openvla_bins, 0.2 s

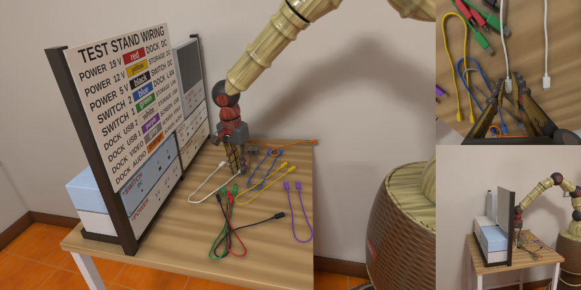R 74 78 936, 19 81 56, -76 -24 60, 15. Base. Camera 549, -10 -87 -48

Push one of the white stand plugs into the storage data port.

128 127 127 128 128 128 0 128 128 128
